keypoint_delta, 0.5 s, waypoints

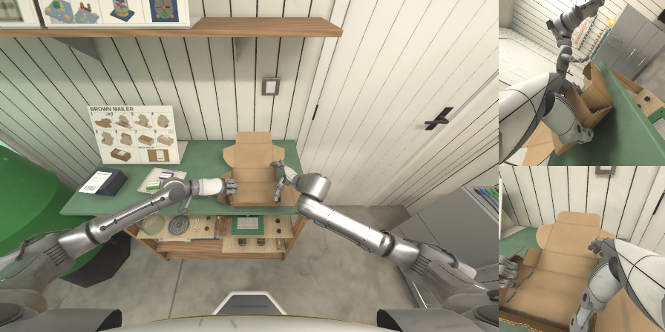R 96 607 446, -54 84 10, 6 -8 100, 104, tips 6 -38 115, 25 139 115, 7 140 115, -11 140 111. L -95 646 423, 40 82 41, -91 42 2, 52, tips 13 -15 134, 25 -84 135, 6 -82 135, -11 -78 131. Base. Head 0 48. Camera 695, 0 74 67, 100 0 0

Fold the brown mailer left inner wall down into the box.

R500511510499484474499515475t500500500i500500500m500500501 L500500501504499499496503499t500497500i500501500m500500500r500500500 B500500500
